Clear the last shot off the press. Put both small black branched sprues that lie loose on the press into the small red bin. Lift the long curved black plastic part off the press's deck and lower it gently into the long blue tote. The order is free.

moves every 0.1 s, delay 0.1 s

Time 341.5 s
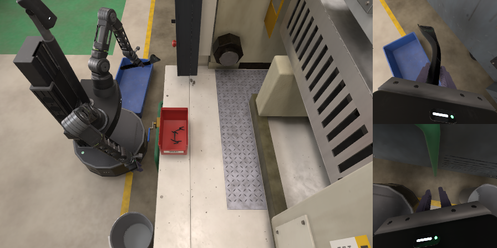C558 R426865386525597506538496408024e378721383 L404866626521588542569516430032e375723585

R499520500e499520500 L499519500e499520499
R500520500e500521500 L500520500e500520499
R500521499e500521500 L500520500e500521500
R500521499e500521500 L500519500e500520499
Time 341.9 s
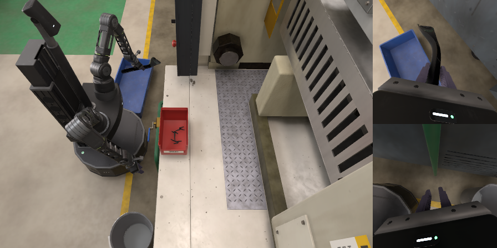C558 R426875386525597506538496408024e378730383 L404875626521588542569516430032e375732585

R500521500e499521500 L499519500e500520499
R499521500e500521500 L499520500e500521500
R499520500e500520500 L500520500e500520500
R500519500e499520500 L500518500e499519499
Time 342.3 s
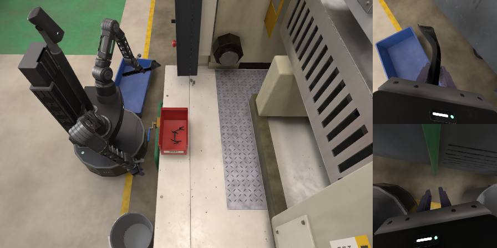C558 R426884386525597506538496408024e378740383 L404884626521588542569516430032e375742584

R500517500e495520499 L500516500e498517497
R499514500e490518498 L500513500e497515495
R500510500e494513499 L500510500e498511497
R500507500e499508500 L500506500e500508500
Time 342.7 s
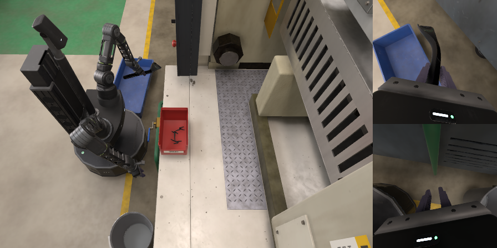C558 R426890386525597506538496408024e375747382 L404891626521588542569516430032e374748583

R500504500e501504499 L500503500
Re501502499
hold
hold
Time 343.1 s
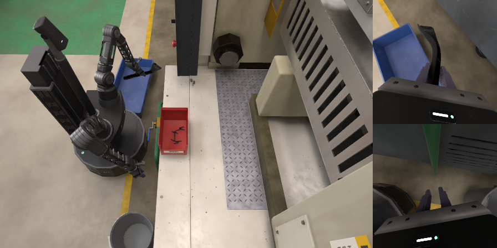C558 R426891386525597506538496408024e375748382 L404892626521588542569516430032e374749583

hold
hold
hold
hold
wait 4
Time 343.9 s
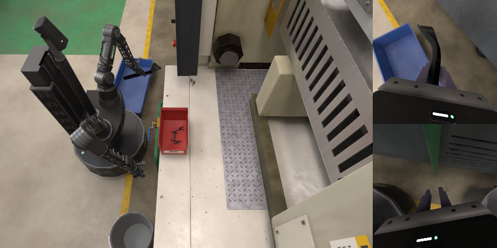C558 R426891386525597506538496408024e375748382 L404892626521588542569516430032e375749583

hold
hold
hold
hold
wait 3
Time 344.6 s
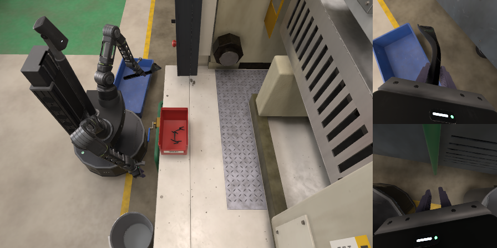C558 R426891386525597506538496408024e375748382 L404892626521588542569516430032e375749583

hold
hold
hold
hold
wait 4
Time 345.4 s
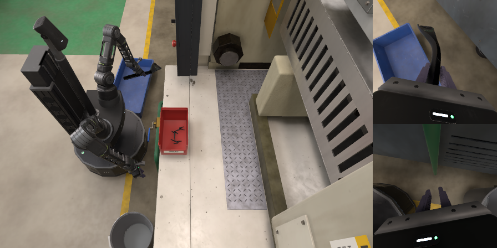C558 R426891386525597506538496408024e375748382 L404892626521588542569516430032e375749583

hold
hold
hold
hold
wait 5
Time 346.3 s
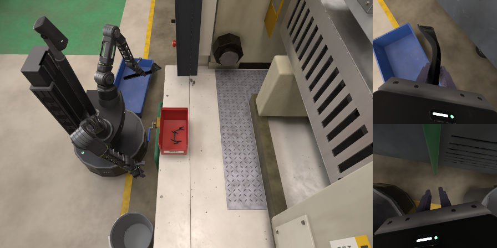C558 R426891386525597506538496408024e375748382 L404892626521588542569516430032e375749583

hold
hold
hold
hold
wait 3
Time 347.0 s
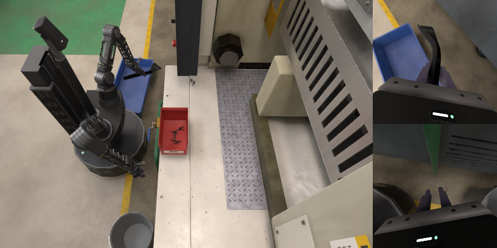C558 R426891386525597506538496408024e375748382 L404892626521588542569516430032e375749583

hold
hold
hold
hold
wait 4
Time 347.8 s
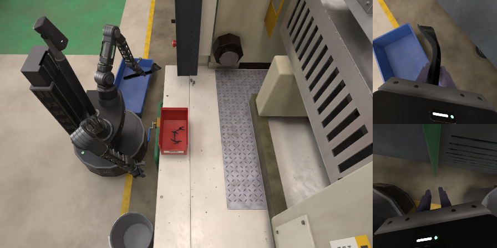C558 R426891386525597506538496408024e375748382 L404892626521588542569516430032e375749583

hold
hold
hold
hold
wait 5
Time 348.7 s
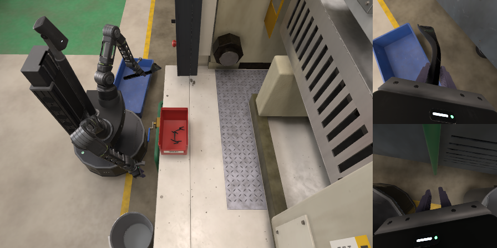C558 R426891386525597506538496408024e375748382 L404892626521588542569516430032e375749583

hold
hold
hold
hold
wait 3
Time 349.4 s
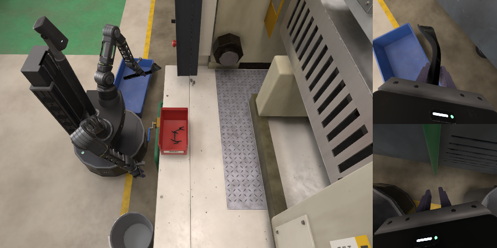C558 R426891386525597506538496408024e375748382 L404892626521588542569516430032e375749583

hold
hold
hold
hold
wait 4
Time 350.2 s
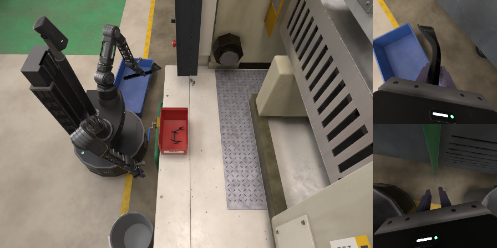C558 R426891386525597506538496408024e375748382 L404892626521588542569516430032e375750583

hold
hold
hold
hold
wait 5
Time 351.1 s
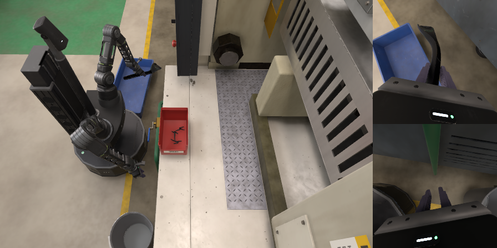C558 R426891386525597506538496408024e375748382 L404892626521588542569516430032e375750583

hold
hold
hold
hold
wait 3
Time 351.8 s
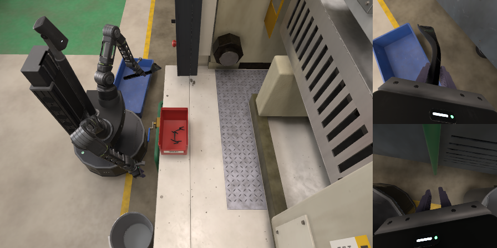C558 R426891386525597506538496408024e375748382 L404892626521588542569516430032e375750583

hold
hold
hold
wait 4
L493506501503497500500
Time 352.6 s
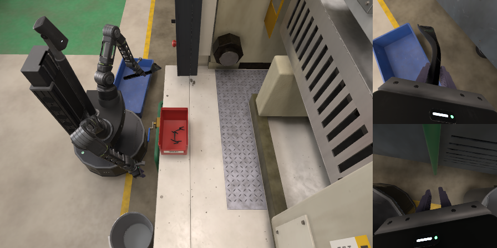C558 R426891386525597506538496408024e375748382 L404892626521588542569516430032e375750583

L485515502507494499500
L477526502509492499500
L472534504510490500500
L471539506510489500500
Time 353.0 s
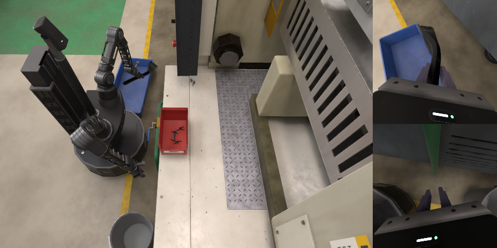C558 R426891386525597506538496408024e375748382 L396901627517583553576523439032e378757589

L473541508509489500500
L475542510508490500500e503557523
L476543510508491500500e496558520
L476543509508491500500e496558514
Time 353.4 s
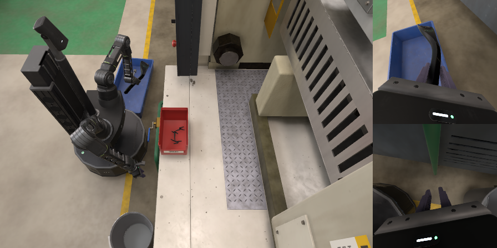C558 R426891386525597506538496408024e375748382 L383922632506574568586531458032e382789603

L478543508508492500500
L480544506507493499500
L481545505507494499500
L481545504508494499500
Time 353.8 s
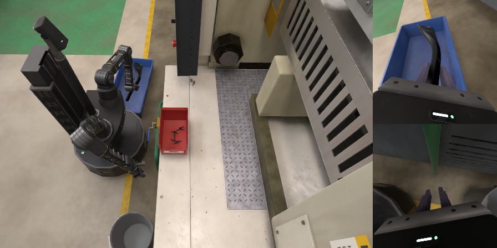C558 R426891386525597506538496408024e375748382 L374942635499566576590534472032e380816604

L481544503509495499500
L482545502509495498500
L484544502508496498500
L489540502506497499500
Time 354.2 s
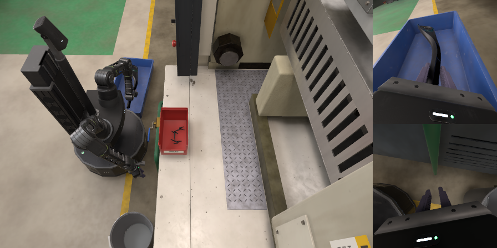C558 R426891386525597506538496408024e375748382 L366963636494555583593534484032e374842597

L493533502504498500500
L497523501
L499514501502500500500
L500510501
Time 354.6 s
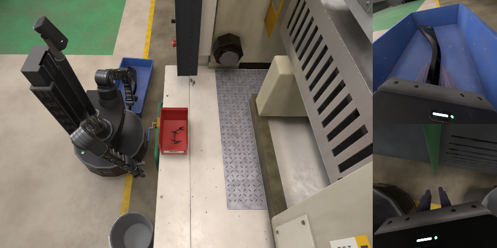C558 R426891386525597506538496408024e375748382 L364974636492552585593535487032e371855589

L500510500
L500509501
L500508501
L500504500
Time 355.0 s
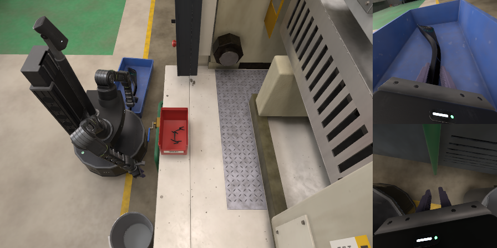C558 R426891386525597506538496408024e375748382 L364979637492552585593535487032e370859585

hold
hold
hold
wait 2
L500500500
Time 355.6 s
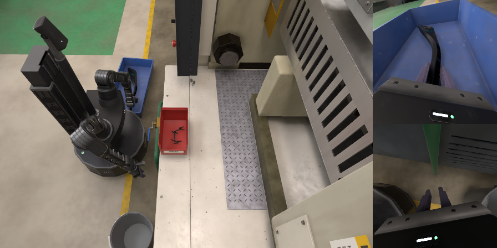C558 R426891386525597506538496408024e375748382 L364979637492552585593535487032e370859584

hold
L500500500
hold
hold
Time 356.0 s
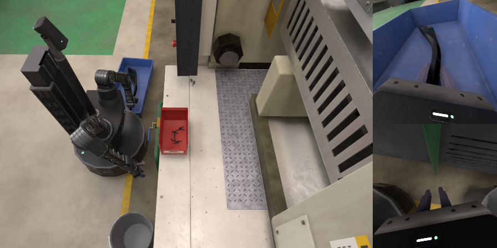C558 R426891386525597506538496408024e375748382 L364979637492552585593535487032e370860584

hold
hold
hold
hold
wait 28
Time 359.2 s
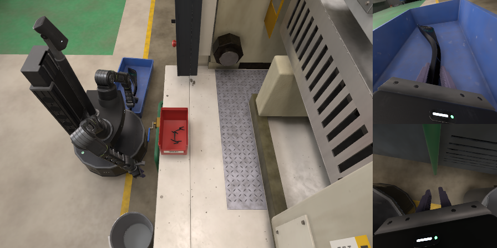C558 R426891386525597506538496408024e375748382 L364979637492552585593535487032e370860584

hold
hold
hold
hold
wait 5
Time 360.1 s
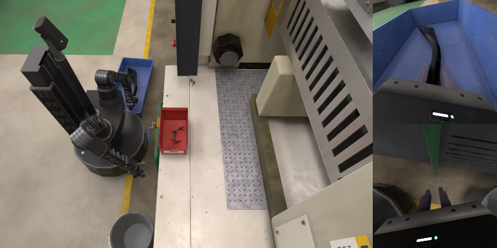C558 R426891386525597506538496408024e375748382 L364979637492552585593535487032e370860584

hold
hold
hold
hold
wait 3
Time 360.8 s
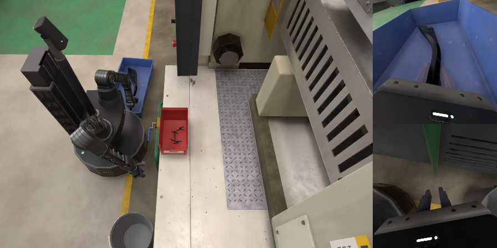C558 R426891386525597506538496408024e375748382 L364979637492552585593535487032e370860584

hold
hold
hold
hold
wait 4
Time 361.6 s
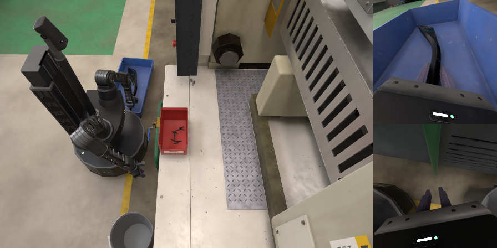C558 R426891386525597506538496408024e375748382 L364979637492552585593535487032e370860584

hold
hold
hold
hold
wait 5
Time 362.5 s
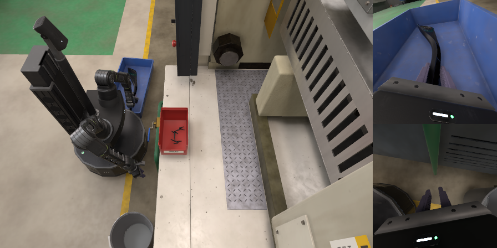C558 R426891386525597506538496408024e375748382 L364979637492552585593535487032e370860584

hold
hold
hold
hold
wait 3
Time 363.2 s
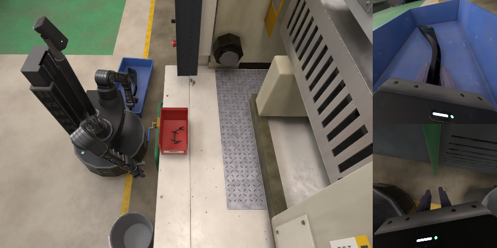C558 R426891386525597506538496408024e375748382 L364979637492552585593535487032e370860584

hold
hold
hold
hold
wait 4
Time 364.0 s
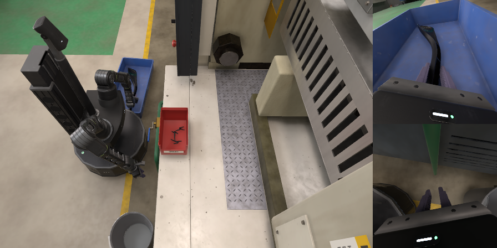C558 R426891386525597506538496408024e375748382 L364979637492552585593535487032e370860584

hold
hold
hold
hold
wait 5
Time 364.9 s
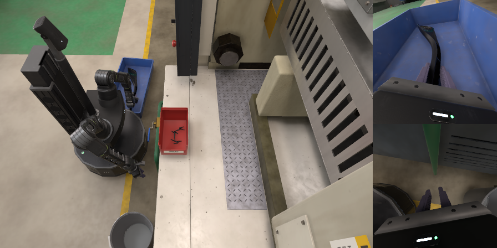C558 R426891386525597506538496408024e375748382 L364979637492552585593535487032e370860584

hold
hold
hold
hold
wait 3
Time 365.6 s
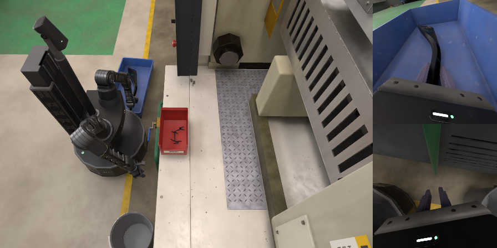C558 R426891386525597506538496408024e375748382 L364979637492552585593535487032e370860584

hold
hold
hold
hold
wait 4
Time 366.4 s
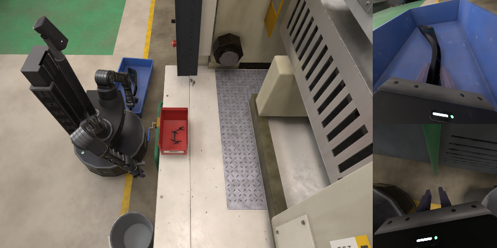C558 R426891386525597506538496408024e375748382 L364979637492552585593535487032e370860584

hold
hold
hold
hold
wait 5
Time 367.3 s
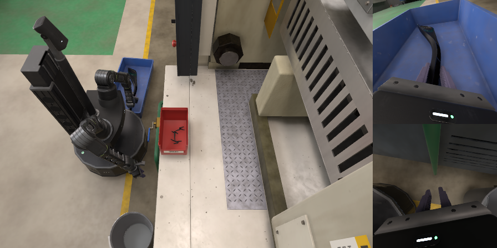C558 R426891386525597506538496408024e375748382 L364979637492552585593535487032e370860584

hold
hold
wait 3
L500499500499500500518
hold
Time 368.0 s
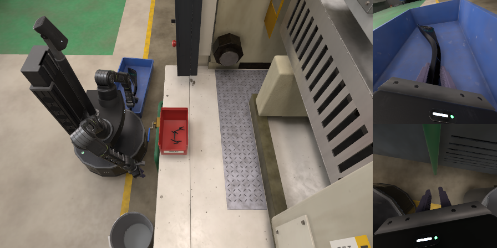C558 R426891386525597506538496408024e375748382 L364979637492552585593535487032e370859584

hold
hold
L500500500
hold
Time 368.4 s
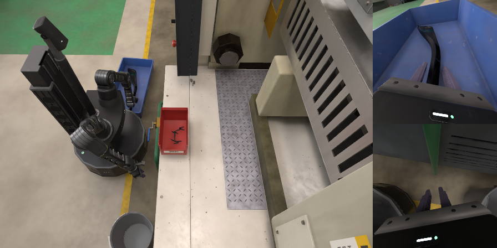C558 R426891386525597506538496408024e375748382 L364979637492552585593535487050e370859584

hold
L502493500
L506484499e510486511
L508478500e512481515
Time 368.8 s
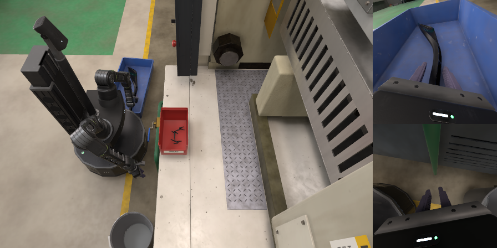C558 R426891386525597506538496408024e375748382 L365977637492553585593535487050e372856587

L507476500
L506473500
L505469500
L503466501
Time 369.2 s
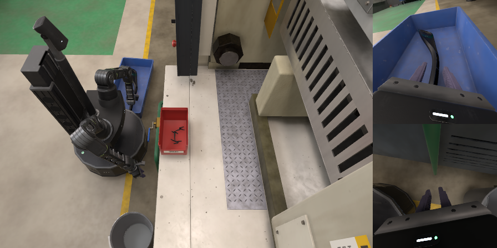C558 R426891386525597506538496408024e375748382 L368966636492553585593534487050e375845595

L501465501
L500471500499500499500
L501478499497500498500
L501478498493499497500
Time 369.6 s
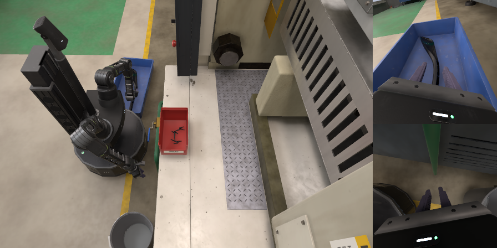C558 R426891386525597506538496408024e375748382 L368952636493554584593533486050e376832601

L502473496489498495500
L503468494486498493500e478442518
L504465493484498492500e462436516
L504464493484498491500e457436508
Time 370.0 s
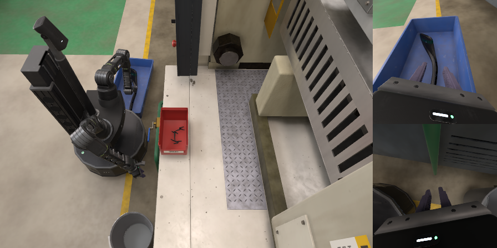C558 R426892386525597506538496408024e375748382 L370940634496569572596523484050e368808608

L505463493484498491500e457436500
L505464493484499492500e461440492
L505466494485499493500e467446487
L504473494488500494500e478457486
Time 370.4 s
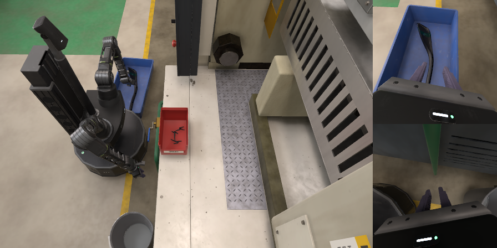C558 R426892386525597506538496408024e375748382 L372924630503584554598507483050e352782606

L503481496491500495500e489470488
L502490498
L500495500
hold
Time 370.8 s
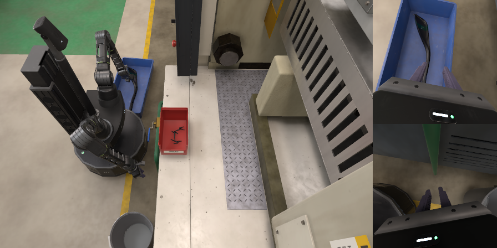C558 R426891386525597506538496408024e375748382 L373917629507589545599500483050e349774603

L500500500
hold
hold
hold
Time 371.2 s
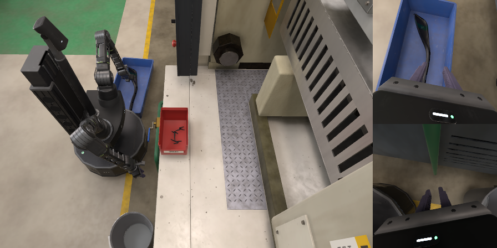C558 R426891386525597506538496408024e375748382 L373917629507589545599500483050e349774603

hold
hold
hold
hold
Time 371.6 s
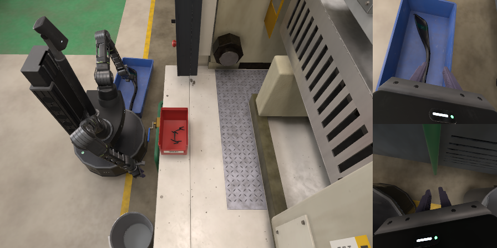C558 R426891386525597506538496408024e375748382 L373917629507589545599500483050e349774603

hold
hold
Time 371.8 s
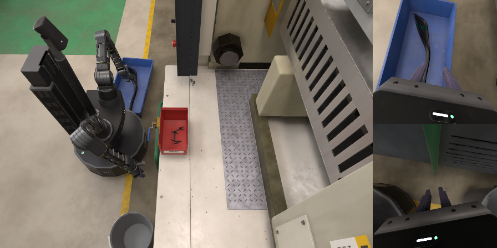C558 R426891386525597506538496408024e375748382 L373917629507589545599500483050e349774603

hold
hold
hold
hold
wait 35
done
